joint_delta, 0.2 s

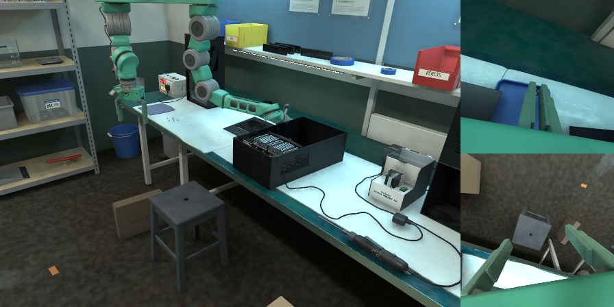R joints -34 15 50 48 120 148 153, 470 77 969, 0 0 -100, 0 -100 0, 104. L joints 73 -20 30 78 101 88 56, -45 717 796, -66 47 -59, 57 82 2, 8. Torso joints 310. Base. Camera 1624 810 1454, -87 -23 -44, -27 96 1

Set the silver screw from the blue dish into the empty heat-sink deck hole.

L511496527527522564484492 B500500500
